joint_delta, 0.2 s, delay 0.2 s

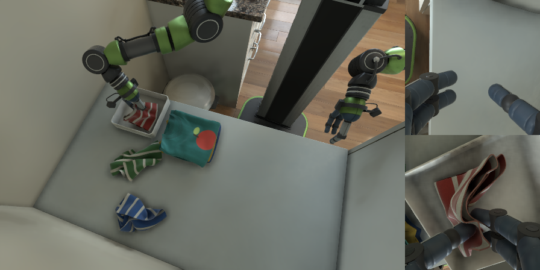R joints 48 26 63 34 -111 59, 455 -553 99, 0 0 -100, -20 -98 0, 0, tips 0 -5 140, 12 7 144, -12 7 144. L joints -65 -43 124 -66 -72 -89, 283 147 127, 42 6 -91, 90 14 42, 34, tips 0 26 145, 12 -25 147, -12 -25 147. Torso joints 768. Base. Camera 709 -109 831, -32 -20 -93, -43 90 -5

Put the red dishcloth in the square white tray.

R518503458491558500500t500517490i500483491m500484492 L500500500500500500501t500500500i500500500m500500500 B500500500
